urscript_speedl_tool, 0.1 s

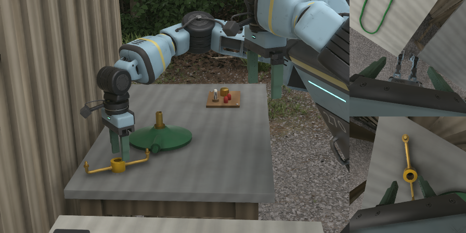R -177 637 1480, 1 100 0, -50 0 86, 54. L 175 370 1192, 0 100 0, -27 0 96, 110. Base. Camera 693, -1 34 94, 100 4 0

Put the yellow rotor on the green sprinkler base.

speedl(in_tool([0.017, 0.020, 0.092, -0.01, 0.06, -0.08]), a=5) # right
rq_move(130) # right
speedl(in_tool([0.000, 0.000, 0.000, 0.00, 0.00, 0.00]), a=5) # left
rq_move(0) # left
set_base([0.000, 0.000, 0.00])
